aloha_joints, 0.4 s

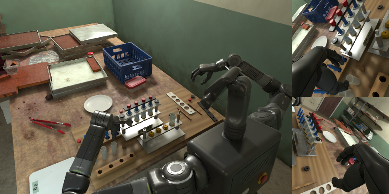R joints 77 79 -42 109 111 -59 -20, 501 -292 270, 23 25 -94, 63 70 34, 40, tips 14 20 124, 24 75 126, 6 75 125, -10 40 66, -21 39 59. L joints 81 74 -55 121 86 -69 13, 470 267 175, -1 -1 -100, -83 55 0, 41, tips 15 -19 124, 24 -75 126, 7 -75 125, -10 -40 66, -21 -39 59. Torso joints 151. Base. Camera -122 467 886, 66 -42 -62, -53 -85 1
[1.412, 1.293, -0.961, 2.111, 1.494, -1.204, 0.219, 0.43, 0.015, -0.019, 0.124, 0.024, -0.075, 0.126, 0.007, -0.075, 0.125, -0.010, -0.040, 0.066, -0.021, -0.039, 0.059, 1.339, 1.371, -0.732, 1.905, 1.941, -1.027, -0.352, 0.42, 0.014, 0.020, 0.124, 0.024, 0.075, 0.126, 0.006, 0.075, 0.125, -0.010, 0.040, 0.066, -0.021, 0.039, 0.059, 0.151, 0.000, 0.000, 0.000]

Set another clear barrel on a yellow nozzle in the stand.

[1.253, 1.472, -0.970, 1.916, 1.676, -1.001, -0.203, 0.43, 0.015, -0.018, 0.124, 0.024, -0.075, 0.126, 0.007, -0.075, 0.125, -0.010, -0.040, 0.066, -0.021, -0.039, 0.059, 1.340, 1.369, -0.732, 1.904, 1.939, -1.028, -0.352, 0.42, 0.015, 0.019, 0.124, 0.024, 0.074, 0.126, 0.006, 0.075, 0.125, -0.010, 0.040, 0.066, -0.021, 0.039, 0.059, 0.151, 0.000, 0.000, 0.000]
